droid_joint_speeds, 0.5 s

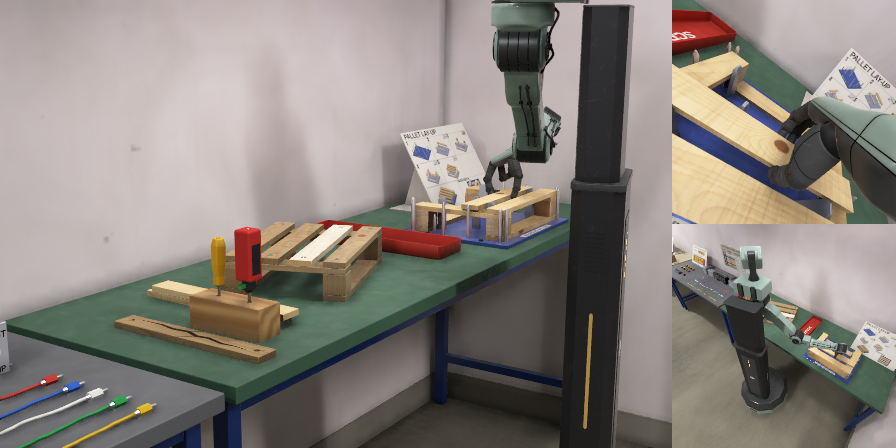R joints 88 44 57 35 -90 -69, 226 -658 962, 1 3 -100, 96 -26 0, 49, tips 20 22 149, 31 90 150, 9 90 149, -13 52 67. Torso joints 714. Base. Camera -290 2297 1496, 33 -92 -21, -94 -34 0

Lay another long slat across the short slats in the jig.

[0.00, 0.00, -0.04, 0.00, 0.03, -0.02, 0.56, -0.004, -0.061, 0.014, 0.003, 0.030, 0.006, 0.001, 0.030, 0.008, 0.000, 0.000, 0.000, 0.000, 0.000, 0.000, 0.000]
